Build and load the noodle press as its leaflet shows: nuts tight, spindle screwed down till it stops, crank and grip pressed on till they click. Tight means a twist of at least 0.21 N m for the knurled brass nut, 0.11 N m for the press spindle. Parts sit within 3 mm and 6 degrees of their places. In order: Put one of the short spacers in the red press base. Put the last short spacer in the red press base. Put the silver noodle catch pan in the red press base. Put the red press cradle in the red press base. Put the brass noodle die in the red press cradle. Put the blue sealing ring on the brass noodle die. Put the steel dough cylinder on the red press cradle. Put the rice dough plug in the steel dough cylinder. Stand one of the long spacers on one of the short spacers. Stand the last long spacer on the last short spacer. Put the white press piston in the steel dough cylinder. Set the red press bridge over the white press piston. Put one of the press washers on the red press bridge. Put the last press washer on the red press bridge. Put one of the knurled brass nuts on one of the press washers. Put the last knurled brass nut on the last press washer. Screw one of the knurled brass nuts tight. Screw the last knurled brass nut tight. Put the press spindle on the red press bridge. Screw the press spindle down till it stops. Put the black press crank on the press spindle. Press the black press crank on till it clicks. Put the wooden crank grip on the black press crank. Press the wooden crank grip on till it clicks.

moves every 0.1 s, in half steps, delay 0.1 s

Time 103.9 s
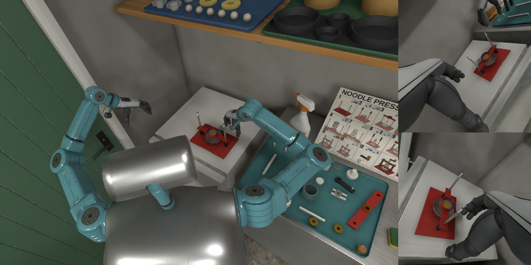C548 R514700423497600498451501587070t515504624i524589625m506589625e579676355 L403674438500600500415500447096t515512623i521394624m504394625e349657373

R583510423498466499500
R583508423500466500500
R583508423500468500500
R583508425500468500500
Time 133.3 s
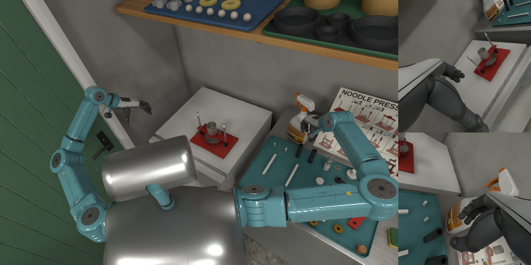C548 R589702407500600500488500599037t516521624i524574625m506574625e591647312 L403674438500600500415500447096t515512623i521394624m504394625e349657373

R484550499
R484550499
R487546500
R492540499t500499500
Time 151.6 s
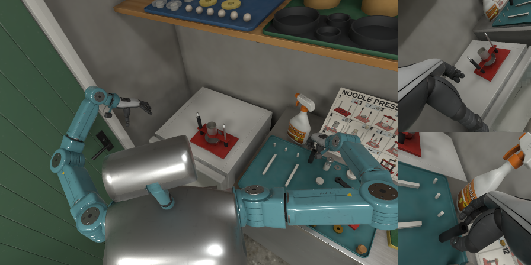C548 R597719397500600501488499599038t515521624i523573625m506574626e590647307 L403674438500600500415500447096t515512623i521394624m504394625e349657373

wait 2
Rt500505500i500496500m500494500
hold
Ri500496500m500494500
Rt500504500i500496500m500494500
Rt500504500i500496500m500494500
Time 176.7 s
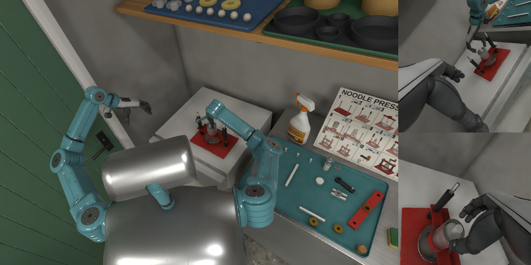C548 R484713456497600501488498599047t515515625i524578626m507579625e540688383 L403674438500600500415500447096t515512623i521394624m504394625e349657373

R520426484500498500500
R545438467500496500500
R569464447500494500500
R586490434498492499500
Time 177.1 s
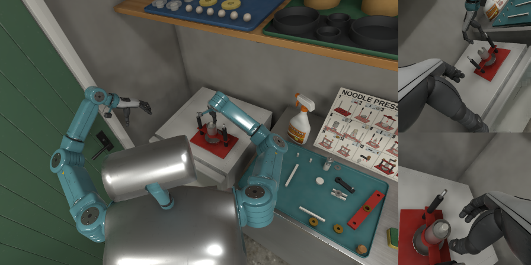C548 R493700449496600502486497599047t515515625i524578626m507579625e548684381 L402674438500600500415500447096t515512623i521394624m504394625e349657372

R592502430498490499500
R592506428498490499500
R592506428499490497500e595490420
R592506428499492497500
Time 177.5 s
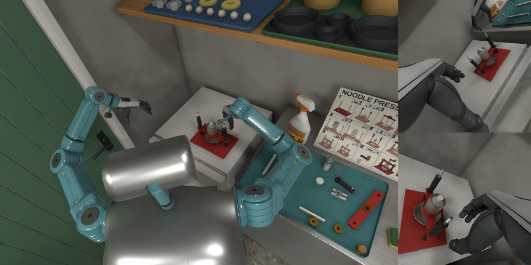C548 R512701435497600502479497598047t515515625i524578626m507579625e568685366 L403674438500600500415500447096t515512623i521394624m504394625e349657373

R592508428498492499500
R592508428497490501500
R594506429498490499500
R592506430498490499500
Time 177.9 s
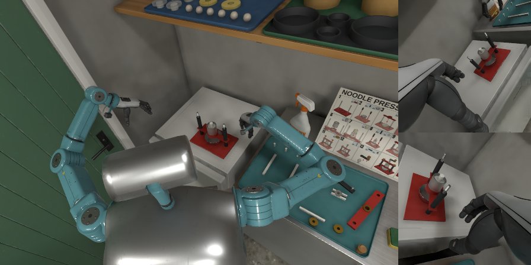C548 R531702420498600502473498596047t515515625i524578626m507579625e585676343 L403674438500600500415500447096t515512623i521394624m504394625e349657373

R587506430498490499500
R586504432498490499500e524342379
R589502431498492499500e497346391
R593502430500494500500e481380401
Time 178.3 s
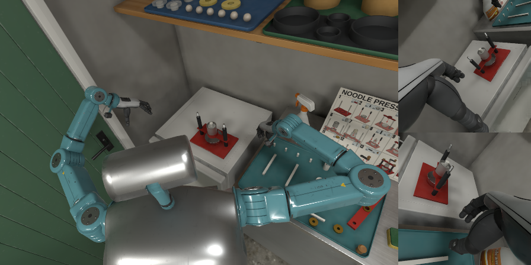C548 R549703405498600501465499594048t515515625i524578626m507579625e591646318 L402673438500600500415500447096t515512623i521394624m504394625e349657372

R593504430500492500500
R595502431500492500500
R592506430498492499500
R590506429498490499500
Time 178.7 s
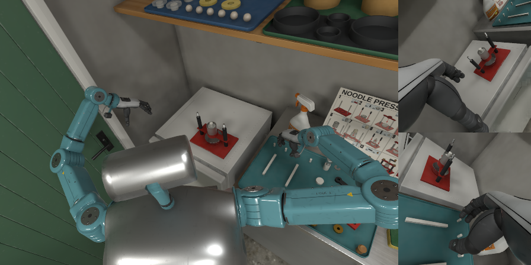C548 R569704390498600501461499592048t515515625i524578626m507579625e586635301 L403674438500600500415500447096t515512623i521394624m504394625e348657372

R590506429498490499500
R592504430498490499500
R592504430499490497500
R592506430499490497500
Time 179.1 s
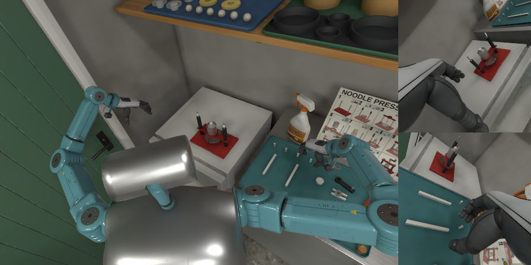C548 R588705375499600501455499589048t515515625i524578626m507579625e584639289 L403674438500600500415500447096t515512623i521394624m504394625e349657372

R592506430499490497500
R590506429498490499500
R592506430498490499500
R592506430499490497500
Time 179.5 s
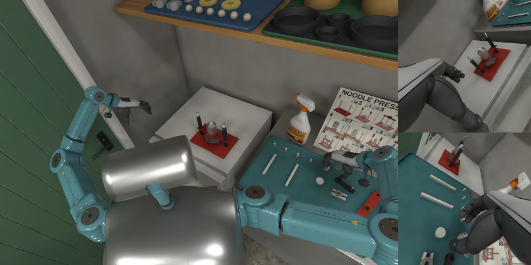C548 R607706360499600501448499586048t515515625i524578626m507579625e583644285 L403674438500600500415500447096t515512623i521394624m504394625e349657372

R592504430499490497500
R590508429499492497500
R589516431498492499500
R579534440499492497500
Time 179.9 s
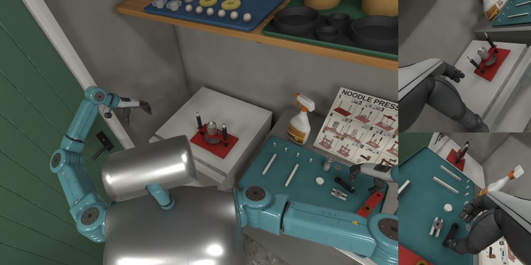C548 R626708345499600501443499582048t515515625i524578626m507579625e586649289 L402674438500600500415500447096t515512623i521394624m504394625e349657372

R558560459499494497500
R536574476497496497500
R518570489
R507554498e506532515
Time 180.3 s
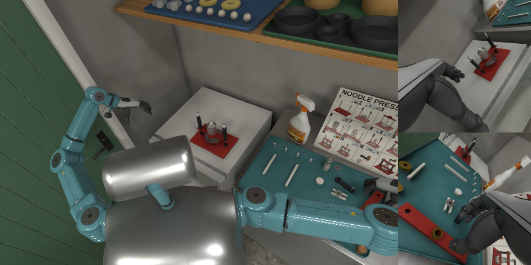C548 R634721339500600501440499580048t515515625i524578626m507579625e589657296 L403674438500600500415500447096t515512623i521394624m504394625e349657372

R500536500
R500522500500500500500
hold
hold
